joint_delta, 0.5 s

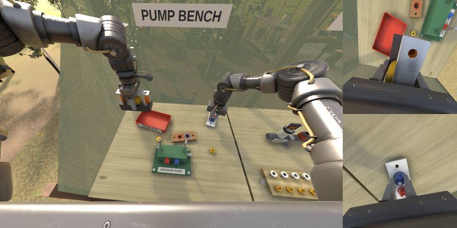R joints 93 24 -125 75 -58 11 -13, 600 -278 41, 0 0 -100, 41 91 0, 22. L joints 118 21 -116 102 -70 23 74, 528 171 257, 0 0 -100, -100 9 0, 56. Torso joints 776. Base. Head 0 50. Camera 128 0 647, 64 0 -77, 0 -100 0

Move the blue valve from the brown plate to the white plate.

R488497498489507497496478 L502500501501499501501490 B500500500
